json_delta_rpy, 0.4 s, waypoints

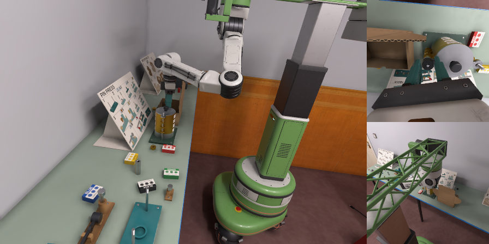R 600 131 164, 0 0 -100, -24 97 0, 34. Base. Camera 468 1191 586, 3 -90 -44, -99 -9 10

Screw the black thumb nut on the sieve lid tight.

{"arm": {"position": {"x": 0.0, "y": 0.2, "z": 0.6}, "rotation": {"roll": 0.0, "pitch": 0.0, "yaw": 19.5}, "grip": 0.00}}
